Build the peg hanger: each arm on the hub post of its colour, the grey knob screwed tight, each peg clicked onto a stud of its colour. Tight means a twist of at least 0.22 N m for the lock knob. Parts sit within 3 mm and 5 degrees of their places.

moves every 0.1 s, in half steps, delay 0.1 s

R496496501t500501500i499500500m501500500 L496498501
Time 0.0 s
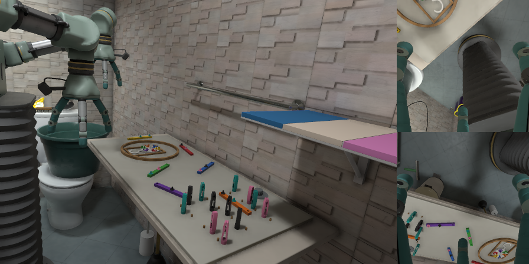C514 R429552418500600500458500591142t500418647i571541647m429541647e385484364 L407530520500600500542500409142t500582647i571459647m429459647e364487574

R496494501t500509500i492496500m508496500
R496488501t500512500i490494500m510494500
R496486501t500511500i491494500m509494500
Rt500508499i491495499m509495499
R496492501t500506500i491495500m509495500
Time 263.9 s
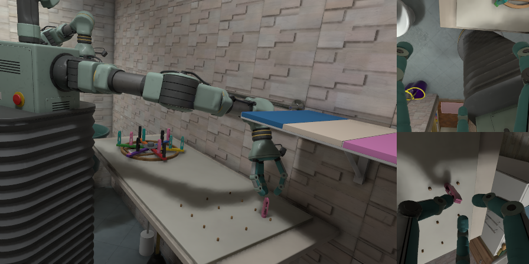C514 R561587430516590460504458409032t500476646i521512647m479512646e490520421 L373530559500600500593500464142t500582647i571459647m429459647e316491593

R496522501500496500500
R496534501500494500500
R496540501500492500500
R498538499e502514508
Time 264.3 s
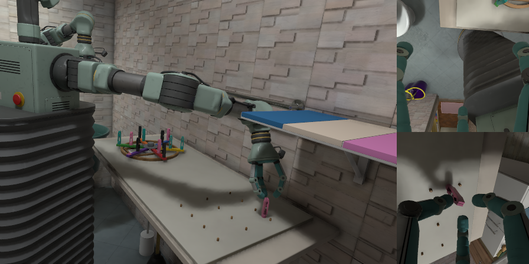C514 R561590430517590460505458409032t500476646i521512647m479512646e490521422 L373530558500600500593500464142t500582647i571459647m429459647e316491593

R498532499
R498520500
hold
hold
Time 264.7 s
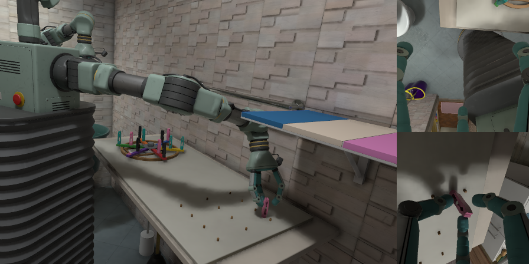C514 R561596430518590460507458409032t500476646i521512647m479512646e490523422 L373530558500600500593500464142t500582647i571459647m429459647e316491593

hold
R496496499
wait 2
R498498499t500504500i495498500m504498500
hold
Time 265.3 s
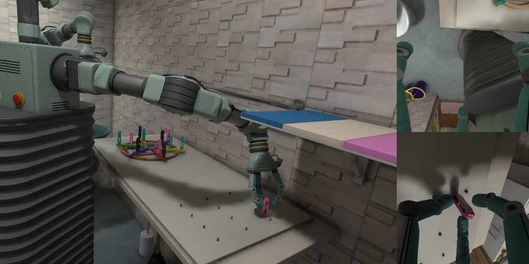C514 R561596430518590460508458409032t500476646i521512647m479512646e490523422 L373530559500600500593500464142t500582647i571459647m429459647e316491593

Ri495498500m504498500
R498498499t500504500i495497500m504498500
Rt500504500i496497500m504498500
R496494499i495497500m504498500
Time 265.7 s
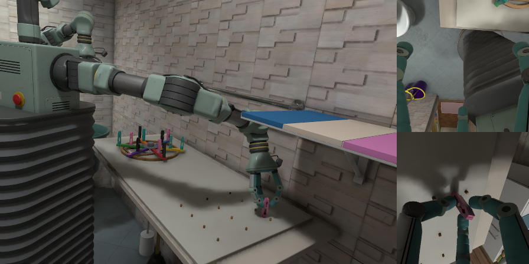C514 R561597430518590460508458409020t500481646i515509647m484509646e490523422 L373530559500600500593500464142t500582647i571459647m429459647e316491593

R496476499t500504501i495497500m504497500
R496456499t500504501i499500500m499500500
R498440499t500504500m500500499
R496436499498500499500t500506500i500501499m500501499
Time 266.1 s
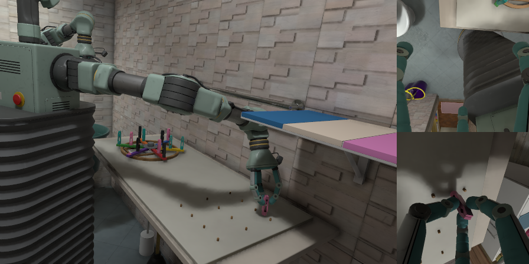C514 R561592430518590460508458409014t500487647i513507647m484508647e489522421 L373530559500600500593500464142t500582647i571459647m429459647e316491593

R491448504495500497500t500506500
R482462512493500496500t500503500
R461476528t500505496i489493494m510494495
R439482545498500500500t500511492i480488488m519489489
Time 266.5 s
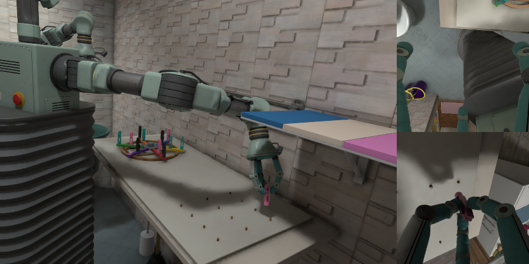C514 R559585432520588458507456411011t500491647i512507646m485508646e488519420 L373530558500600500593500464142t500582647i571459647m429459647e316491593

R414482563504502501500t500517489i475486483m524486484
R399482575507502504500t500516490m523488485
R388480584509504504500i477489485
R383480587510504506500m523490485
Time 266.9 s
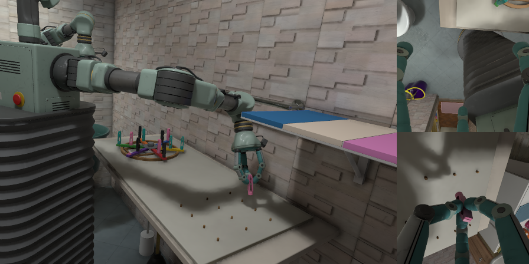C514 R545583443518590460507458409007t500492645i510505645m487506645e486517416 L373530558500600500593500464142t500582647i571459647m429459647e316491593

R381480590510504506500i477490485e500500498
R381482590510504506500
R383482589510502506500
R383482589510502506500
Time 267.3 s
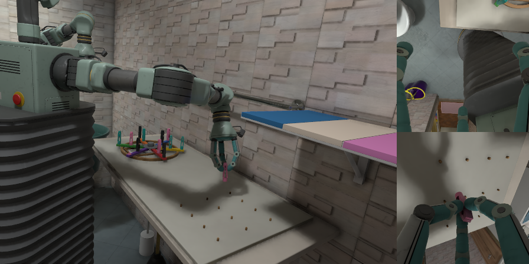C514 R526581458515592464506463407007t500492645i510505646m487506645e486517416 L373530559500600500593500464142t500582647i571459647m429459647e316491593

R383480589510502506500
R387480586510504506500e525510537
R397484578510504506500e526514541
R413490566e526516541
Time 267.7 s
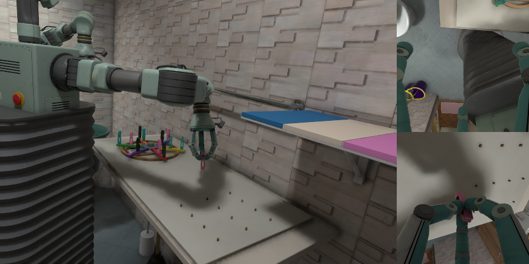C514 R508578472512594469506468405007t500492645i510505646m487506645e489518421 L373530559500600500593500464142t500582647i571459647m429459647e316491593

R439504545505502503500
R461518526t500514492i476491485m524490485
R480518511502500501500
hold
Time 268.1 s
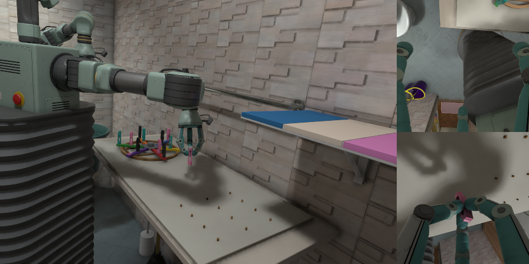C514 R501580478511595471506470405007t500493645i510505646m487506645e492519425 L373530559500600500593500464142t500582647i571459647m429459647e316491593

R496502501502500501500
hold
hold
hold
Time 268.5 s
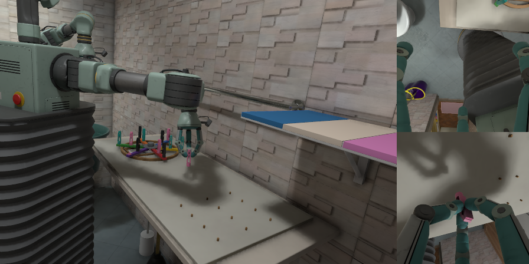C514 R500581478510595471506471405007t500493645i510505646m487507645e492519425 L373530558500600500593500464142t500582647i571459647m429459647e316491593

R500512498t500510495i480494489m519494490
R499530496502500501500t500506497i484496492m516496492
R501554494505500505500t500504498i486497494m513497494
R501568494508500506500t500503498i488498494m512497494
R501566496508500506500t500501499i489499495m510498495
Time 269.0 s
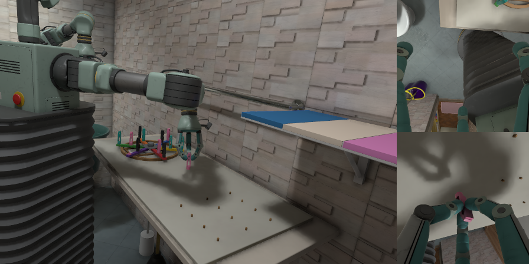C514 R501586478509596473506472404008t500492645i511506646m486507646e491520424 L373530559500600500593500464142t500582647i571459647m429459647e316491593

R499556496505500505500i490499496m509498496
R500540498t500500499i491499496m509499496
R498528499t500501500i492499497m509499497
Rt500501500m508499497
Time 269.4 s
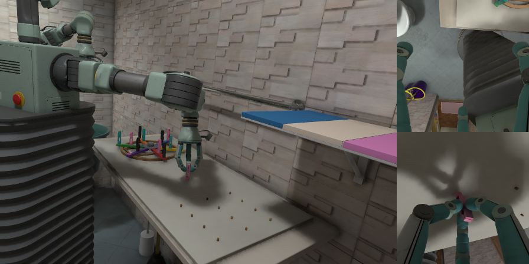C514 R501595478506597475507475404009t500491645i511506646m486508646e491521424 L373530558500600500593500464142t500582647i571459647m429459647e316491593

R498506499t500500501i493499497
hold
R498500499m507498497
Rt500502498i494496497m505497498
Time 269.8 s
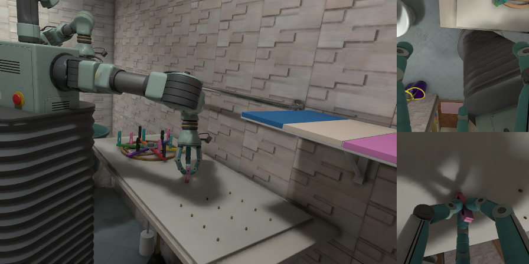C514 R501597478506597475507475403010t500491646i511506646m486508646e491521425 L373530558500600500593500464142t500582647i571459647m429459647e316491593

hold
Rt500501499i496498498m504498498
R498496499t500494500i501501499m500501499
Rt500487501i507505500m495503500
R498494499t500486502i509506501m494504501
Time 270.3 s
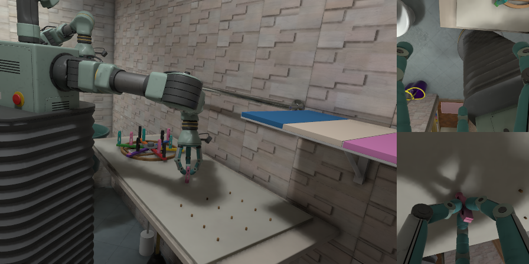C514 R501597478506597475507475403016t500486645i513507646m484509646e491521425 L373530559500600500593500464142t500582647i571459647m429459647e316491593

R498484499t500490501i509506501m494504501
R498466499502500500500i505503501m497502501
R498442499509500502500e487500478
R497418497517500504500e476504458
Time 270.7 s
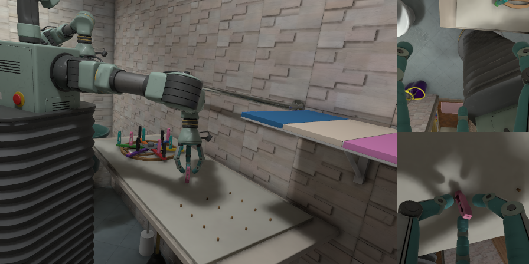C514 R501595478506597476507475403032t500476646i521512647m479512647e491520424 L373530559500600500593500464142t500582647i571459647m429459647e316491593

R497402497526500506500
R497398495533500509500
R499408494532500507500
R499426496526500506500
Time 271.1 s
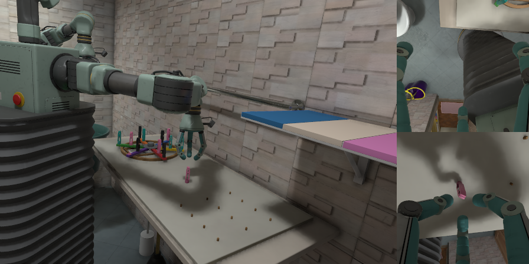C514 R501579478502600492508492401033t500476646i521512647m479512647e484521414 L373530558500600500593500464142t500582647i571459647m429459647e316491593

R497448497517500504500
R498470499
R498486499504500501500
hold
